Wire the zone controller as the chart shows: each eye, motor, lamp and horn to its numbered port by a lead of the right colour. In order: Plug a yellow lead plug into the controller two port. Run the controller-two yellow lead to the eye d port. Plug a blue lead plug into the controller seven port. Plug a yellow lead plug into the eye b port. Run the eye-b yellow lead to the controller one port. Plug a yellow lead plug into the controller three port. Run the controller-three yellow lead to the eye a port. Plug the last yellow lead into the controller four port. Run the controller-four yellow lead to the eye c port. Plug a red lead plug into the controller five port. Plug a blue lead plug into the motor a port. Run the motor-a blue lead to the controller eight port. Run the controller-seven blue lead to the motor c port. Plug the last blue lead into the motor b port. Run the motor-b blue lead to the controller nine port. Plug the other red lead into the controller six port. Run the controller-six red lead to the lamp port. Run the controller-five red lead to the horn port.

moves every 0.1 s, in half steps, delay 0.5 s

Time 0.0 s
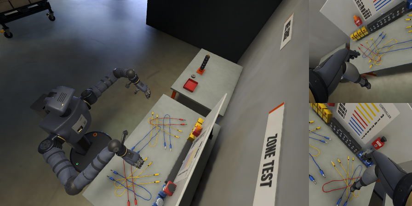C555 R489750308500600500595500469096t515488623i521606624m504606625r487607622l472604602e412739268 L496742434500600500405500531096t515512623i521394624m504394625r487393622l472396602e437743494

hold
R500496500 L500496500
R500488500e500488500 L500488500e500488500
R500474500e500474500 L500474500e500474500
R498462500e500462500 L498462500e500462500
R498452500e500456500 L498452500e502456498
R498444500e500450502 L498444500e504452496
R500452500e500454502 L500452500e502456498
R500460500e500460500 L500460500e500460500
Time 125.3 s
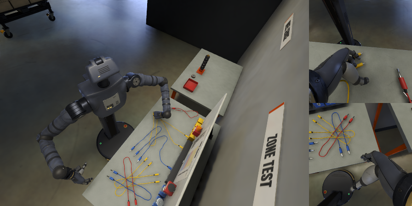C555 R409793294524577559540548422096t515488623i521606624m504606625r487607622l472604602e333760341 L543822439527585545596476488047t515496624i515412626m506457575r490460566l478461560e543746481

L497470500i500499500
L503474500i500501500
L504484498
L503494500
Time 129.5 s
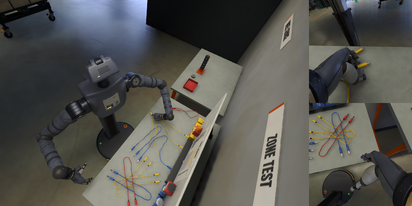C555 R409793294524577559540548422096t515488623i521606624m504606625r487607622l472604602e333760341 L540829436503591541600500494008t518469606i518437608m506457575r490460566l479461559e542752477

Lt500494497i501505497m500500497r500500497l500500498
Lt501490494i502509494
Lt501490495m500500497r500500497l501500497
Lt501490495i502511495m500500497r500500497
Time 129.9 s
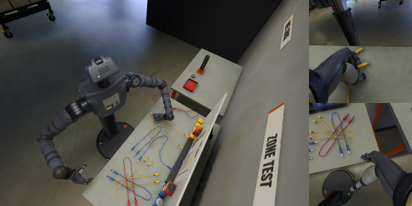C555 R409793294524577559540548422096t515488623i521606624m504606625r487607622l472604602e333760341 L540829436503591541600500494003t518468606i518442608m506457575r490460566l479461559e542752477

Lt501490496m500500497r500500497l501500498
Lm500500497r500500497l500500498
Li502510495m500500497r500500497l500500498
hold
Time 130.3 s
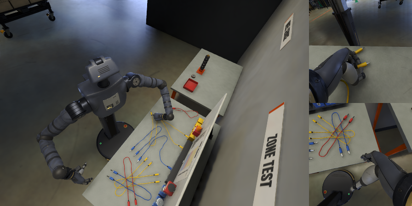C555 R409793294524577559540548422096t515488623i521606624m504606625r487607622l472604602e333760341 L540829436503591541600500494001t518466605i519443607m506457572r490460564l479461558e542752477

Lm500500497r500499497l500499498
L501496501
L500486500m500500497l500499498
L500466497500498500500t500491496i501509496m500499498r499499499
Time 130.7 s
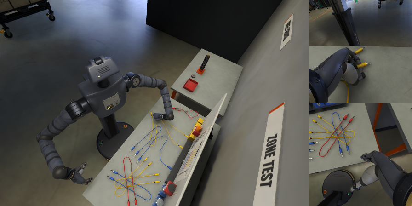C555 R409793294524577559540548422096t515488623i521606624m504606625r487607622l472604602e333760341 L540829436503591541600500494000t518465605i519444607m507456569r490460561l479461555e542752477

L498448490503494500500t500495498i501505498m500499498r499499499l500499499
L499432480504484501500t500496498i501504498m500499499l500499499
L497420470506476500500i501505497r500499499
L497408459507470501500r500498499
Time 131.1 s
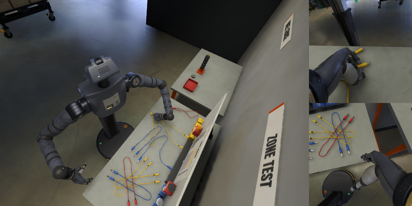C555 R409793294524577559540548422096t515488623i521606624m504606625r487607622l472604602e333760341 L540828436503591541600500494000t518465606i519444607m507456565r491459557l479460552e542752477

L497404453509464502500t501494497i501507496
L496402451509462502500t501493497i502508496
L496402451511462502500t501492496i502509495e515480487
L496402451510462504500t501491496i502510494e516478485
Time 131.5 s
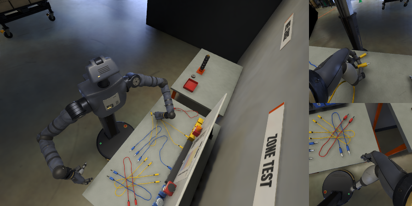C555 R409793294524577559540548422096t515488623i521606624m504606625r487607622l472604602e333760341 L539816433499591542600500502001t518466606i519443608m507455563r490459556l478459551e543748479

L498402449509460505500t501490495i501511493e515480484
L499400448510460507500e513482482
L503396446510458507500t501488495i502512494
L509394443510458507500
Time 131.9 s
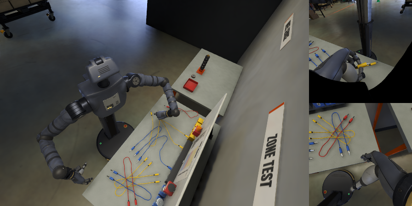C555 R409793294524577559540548422096t515488623i521606624m504606625r487607622l472604602e333760341 L538795423487588546596500527001t518466606i519443608m507455563r490457556l478458551e545744478

L510392442510458509500
L512390440510456512500t503487493i496510493
L513390439510456512500
L513390439508456512500
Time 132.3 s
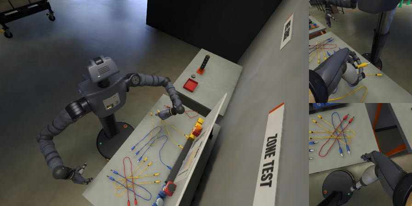C555 R409793294524577559540548422096t515488623i521606624m504606625r487607622l472604602e333760341 L537774412471584546584500553001t518466606i519444608m507455563r490457556l478458551e549739475

L513388441508456512500t505488493
L512388443506456514500
L510388442506456514500t504489494i499510494e513462474
L505388447505454515500i499511493
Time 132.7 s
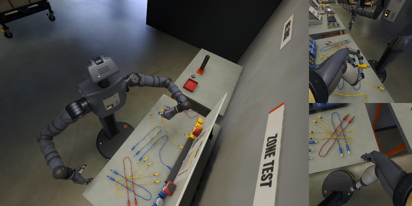C555 R409793294524577559540548422096t515488623i521606624m504606625r487607622l472604602e333760341 L539750399451578540563500577000t515465607i524446608m507455563r490457556l478458551e552736468

L495384455502454515500t503487493
L486382465501454514500
L477380471499452516500i497512491
L473380476498450517500
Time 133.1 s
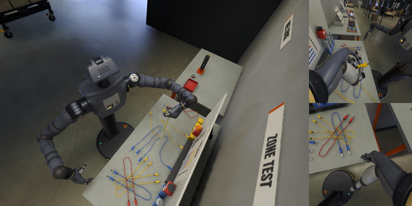C555 R409793294524577559540548422096t515488623i521606624m504606625r487607622l472604602e333760341 L541726386434570525536500593001t518466607i521445608m507455563r490457556l478458551e555730461

L471378479498452517500e502450513
L472380477496454516500t503488494i501511494
L473384476495454514500t502489495i502509495
L476390473494456516500t502488494i502510494
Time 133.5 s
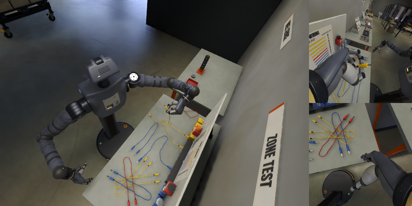C555 R409793294524577559540548422096t515488623i521606624m504606625r487607622l472604602e333760341 L539701376422562502503500600000t518466607i526446608m507455563r490457556l478458551e557722458

L482394472492458515500
L489402468493460513500t501492496i501507495
L493406466493462510500t500493497i501506496
L494410468492464509500t500492496i501508495
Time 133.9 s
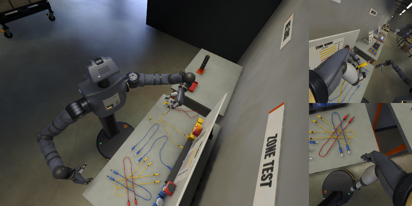C555 R409793294524577559540548422096t515488623i521606624m504606625r487607622l472604602e333760341 L533675370419553473469500595001t520466606i519444608m507455563r490457556l478458551e558712459

L495416473492464509500t500490496i502509495
L501430490493464507500t500489495i502510494e486446495
L509444511493466505500t501488494i503511493
L522466542494466503500t501490495i502510494
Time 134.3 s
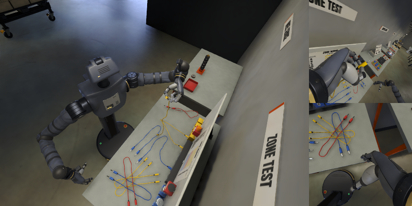C555 R409793294524577559540548422096t515488623i521606624m504606625r487607622l472604602e333760341 L530652362427544447442500581001t520466606i519444608m507455563r490457556l478458551e557700455

L530486565499466501500t500494497i501506496
L536500582500466500500t500495498i501505497
L535506589500468500500i501506497
L537510590501468499500i501506497
